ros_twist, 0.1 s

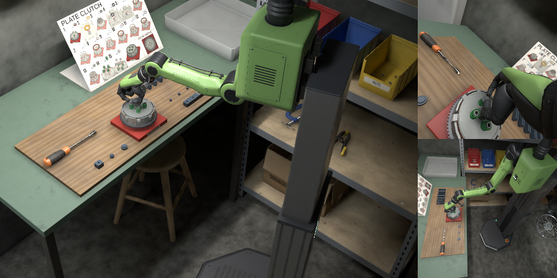R 585 -174 963, 0 0 -100, 100 -6 0, 4, tips 18 33 106, 19 58 108, 7 45 70, -10 42 62. Base. Camera -223 1238 2317, 24 -68 -69, -93 -37 4

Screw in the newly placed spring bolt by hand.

twist: {linear: {x: 0.000, y: 0.000, z: 0.000}, angular: {x: 0.00, y: 0.00, z: 0.00}}
gripper: {position: 0.002}
thumb: {thumb_x: -0.029, thumb_y: 0.012, thumb_z: -0.002}
index: {index_x: 0.029, index_y: -0.014, index_z: 0.001}
middle: {middle_x: 0.000, middle_y: 0.000, middle_z: 0.000}
ring: {ring_x: 0.000, ring_y: 0.000, ring_z: 0.000}
cmd_vel: {linear: {x: 0.000, y: 0.000}, angular: {z: 0.00}}
